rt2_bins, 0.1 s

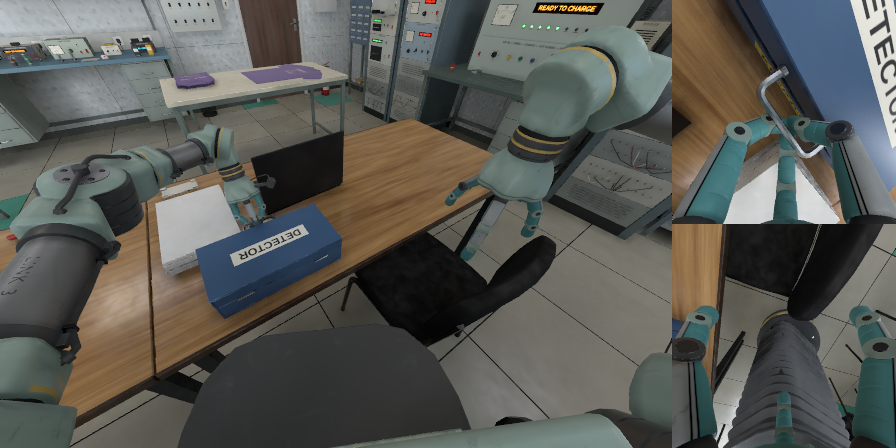R 371 -313 999, 0 0 -100, -96 -26 0, 142, tips 0 -82 146, 71 41 147, -71 41 147. L 596 175 828, -26 -19 -95, -86 -40 32, 0, tips 0 10 144, 4 1 142, -6 1 142. Base. Head -6 45. Camera 106 -10 1302, 70 -7 -71, -10 -99 0

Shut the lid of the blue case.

0 128 128 128 128 128 128 0 128 128 128 128 128 128 128 128 128 128 128 127 128 128 128 210 128 129 129 128 128 129 127 128 129 128 128 128 128 128
